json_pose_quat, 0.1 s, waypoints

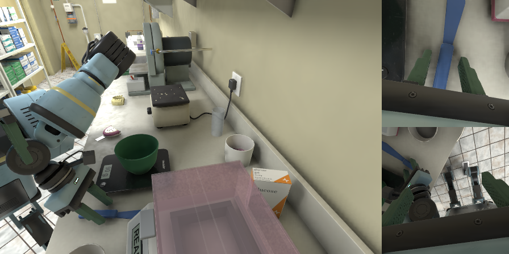R 425 77 262, 0 0 -100, 0 -100 0, 110. L 412 221 22, 42 32 -85, 61 -79 1, 44. Camera 781 99 465, -51 68 -53, 80 60 -1
{"right": {"position": [0.425, 0.077, 0.262], "rotation": [0.000, -1.000, 0.000, 0.000], "gripper": 0.110}, "left": {"position": [0.412, 0.221, 0.022], "rotation": [0.085, -0.910, -0.311, -0.261], "gripper": 0.044}}

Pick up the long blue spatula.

{"left": {"position": [0.411, 0.221, 0.018], "rotation": [0.085, -0.910, -0.310, -0.261]}}
